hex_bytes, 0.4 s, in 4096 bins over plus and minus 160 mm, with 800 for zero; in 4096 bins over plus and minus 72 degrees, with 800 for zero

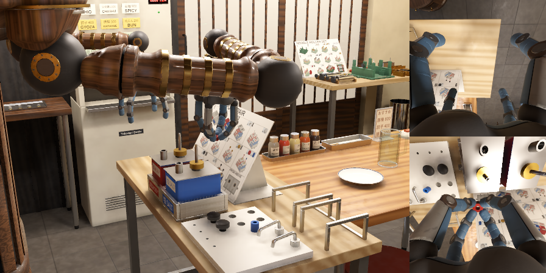R 25 412 1387, -3 100 8, 41 -6 91, 18, tips 0 -19 178, 19 0 178, 0 18 177, -18 2 177. L -255 445 1819, 1 100 -1, -93 1 36, 176, tips 0 98 179, 97 0 179, 0 -98 179, -98 0 179. Base. Camera 639, -1 29 96, 100 2 0

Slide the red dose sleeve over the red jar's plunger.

C22A2E7B37E18217C0FC6800800800800800800800800800800800800800800800800800800194800800800800800800800800800800800800800800800
